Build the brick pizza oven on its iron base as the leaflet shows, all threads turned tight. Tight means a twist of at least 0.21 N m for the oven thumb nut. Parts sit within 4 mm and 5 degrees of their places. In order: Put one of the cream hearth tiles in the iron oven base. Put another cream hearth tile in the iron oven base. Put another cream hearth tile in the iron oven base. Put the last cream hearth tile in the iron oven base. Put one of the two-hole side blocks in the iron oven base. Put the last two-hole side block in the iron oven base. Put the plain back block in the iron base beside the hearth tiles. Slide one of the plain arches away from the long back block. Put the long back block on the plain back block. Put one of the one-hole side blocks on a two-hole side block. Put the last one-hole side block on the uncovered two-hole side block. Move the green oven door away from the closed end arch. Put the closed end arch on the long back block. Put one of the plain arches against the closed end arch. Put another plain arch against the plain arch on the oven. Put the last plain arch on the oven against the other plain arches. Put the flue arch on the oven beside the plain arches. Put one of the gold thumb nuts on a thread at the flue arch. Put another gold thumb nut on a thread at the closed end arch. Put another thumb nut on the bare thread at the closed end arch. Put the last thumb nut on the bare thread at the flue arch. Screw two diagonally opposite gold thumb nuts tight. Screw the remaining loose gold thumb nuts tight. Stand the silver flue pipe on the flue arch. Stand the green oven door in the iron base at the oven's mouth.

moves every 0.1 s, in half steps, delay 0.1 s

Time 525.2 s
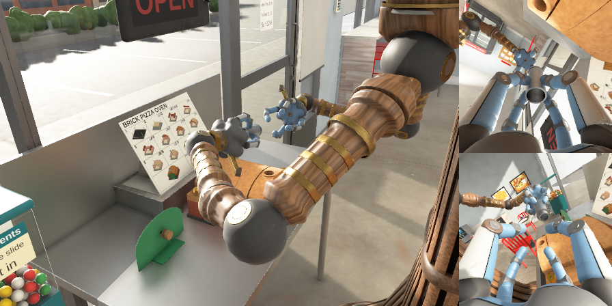C525 R542623572450500414478597513062t500460679i541500679m500541679r460500679e669635583 L510616531546528584465593489034t500526678i526500678m500473678r472500678e507591372

L522492499469500517500e453420519
L522492499468500519500e448406530
L522494501468500519500e442382545
L522494501469500517500e445370552
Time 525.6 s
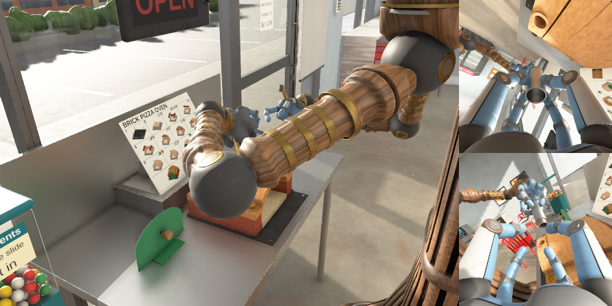C525 R542623572450500414478597513062t500460679i541500679m500541679r460500679e669635583 L514616530541554574452581467034t500526678i526500678m500473678r472500678e495569375

L522494501469500517500e453376563
L522494501468500519500e461382575
L523496501468500519500e469390582
L523498501467500516500e477402595
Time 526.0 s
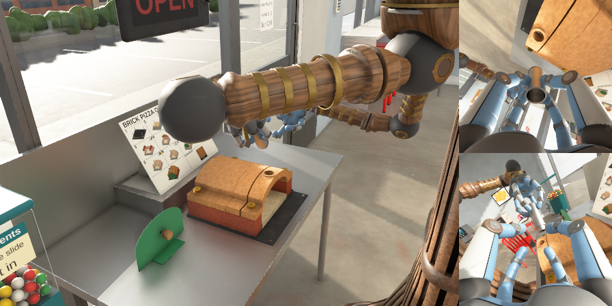C525 R542623572450500414478597513062t500460679i541500679m500541679r460500679e669634583 L518616530531575558442564449034t500526678i526500678m500473678r472500678e484541388

L522498501467500516500e485412600
L522498501468500519500
L522502499468500519500
L522502501468500519500
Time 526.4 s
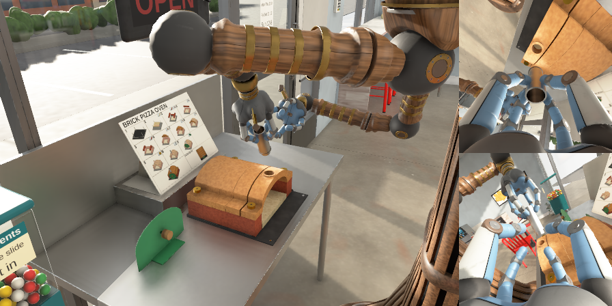C525 R542623572450500414478597513062t500460679i541500679m500541679r460500679e669635583 L522617530520591537435541436034t500526678i526500678m500473678r472500678e480520409

L522504501469502517500
L522506501467502516500e516454616
L522512501469500517500
L522520501474500515500
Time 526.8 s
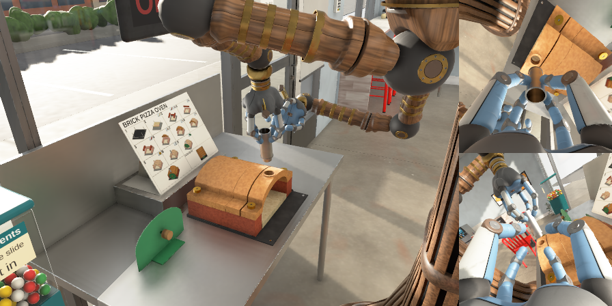C525 R542623572450500414478597513062t500460679i541500679m500541679r460500679e669635583 L527619530506599510431511429034t500526678i526500678m500473678r472500678e483506439

L518526499483500508500
L512530497494500504500
L507524494i466499478m499540473
hold
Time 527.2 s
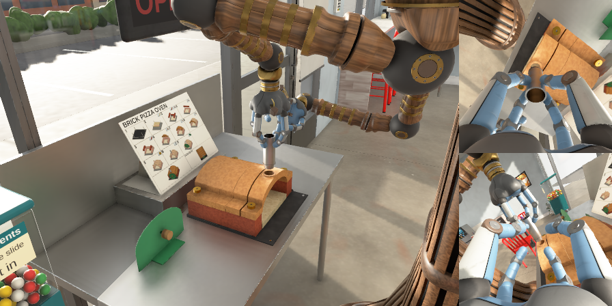C525 R542623572450500414478597513062t500460679i541500679m500541679r460500679e669635583 L530624530500600500431500428034t500526678i526500678m500473678r472500678e484508448

hold
hold
hold
hold
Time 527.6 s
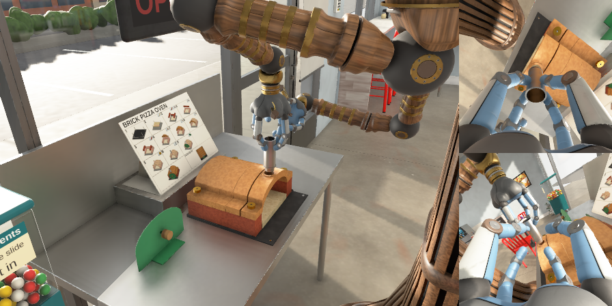C525 R542623572450500414478597513062t500460679i541500679m500541679r460500679e669635583 L530626530500600500431500428034t500526678i526500678m500473678r472500678e484509448

hold
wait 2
R502498496
R502498494 L500498496
hold
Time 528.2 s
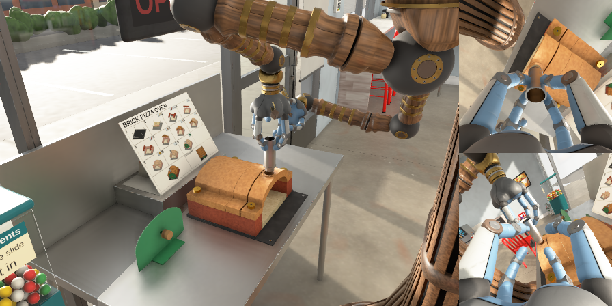C525 R542623572450500414478597513062t500460679i541500679m500541679r460500679e669635583 L530626530500600500431500428034t500526678i526500678m500473678r472500678e484509448

hold
hold
L500502496
L500504496
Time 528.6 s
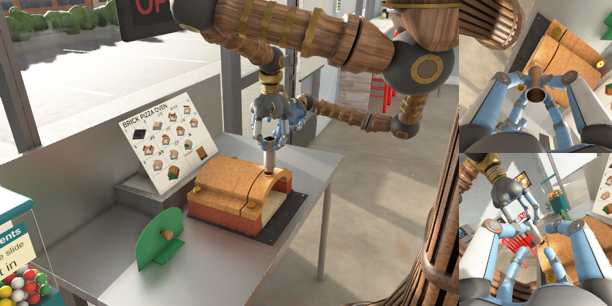C525 R542623572450500414478597513062t500460679i541500679m500541679r460500679e669635582 L530626530500600500431500428034t500526678i526500678m500473678r472500678e484509448

L500506496
L500506496499500502500
L502508496e502498510
L502510496t501472483i466498479e499506506
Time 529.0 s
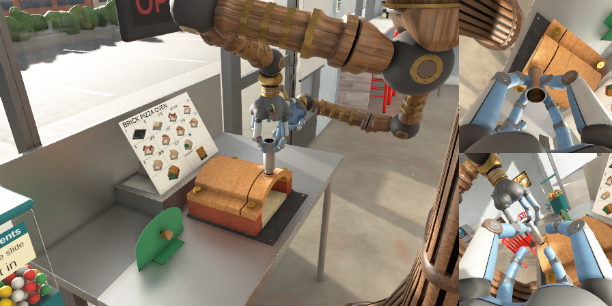C525 R542623572450500414478597513062t500460679i541500679m500541679r460500679e669635583 L529628529499600500431499428034t500526678i526500678m500473678r472500678e484510448

L502510496e498508504
L502508496
L502504496
hold
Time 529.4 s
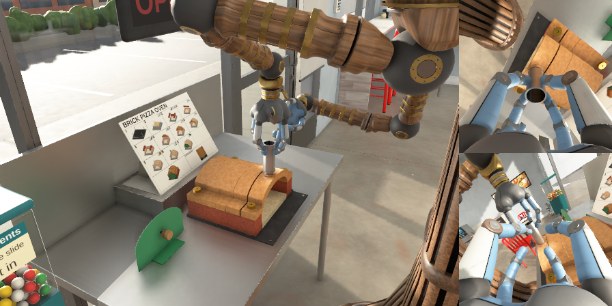C525 R542623572450500414478597513062t500460679i541500679m500541679r460500679e669635582 L529630529499600500431499428034t500526678i526499678m500472678r472500678e484511450

hold
hold
L501508498
L501518498t501479488i474499485m499532481r529500483
L502512496t500493497i491500496m500512495r511500496
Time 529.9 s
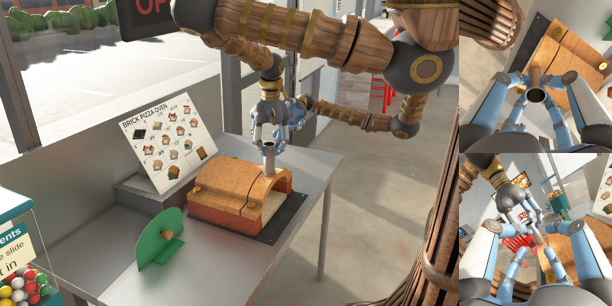C525 R543623572450500414478597513062t500460679i541500679m500541679r460500679e669635582 L530632529499600500431499428034t500526678i526499678m500472678r472500678e484513450

Lt500501500i501500500m500499500r499500500
Lt500501500r499500500
Lt500501500i501499500m500498500r498500500
L501502498t500502499i501499499r498500499
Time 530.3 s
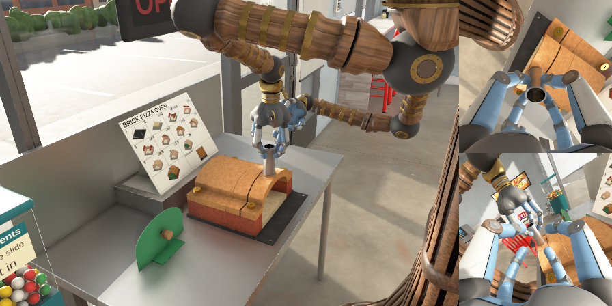C525 R543623571450500414478597513062t500460679i541500679m500541679r460500679e669635583 L530633529499600500431499428039t500529679i528500679m500470679r469500679e484513450

Lt500505500i505500500m500496500r496500500
Lt500505500i507500500m500496500r495500500
Lr497500501
Li503501500r500500501
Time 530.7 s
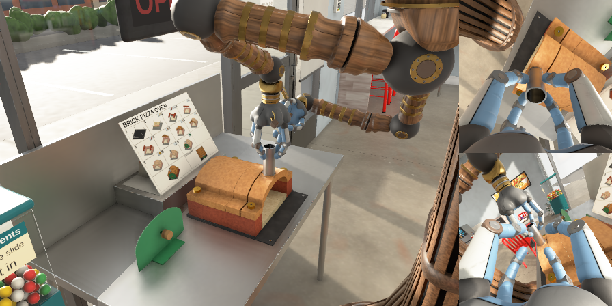C525 R542623572450500414478597513062t500460679i541500679m500541679r460500679e669635583 L529633529499600500431499428046t500533679i532499678m500467679r466500678e484513450

hold
hold
L500478496
L500456496
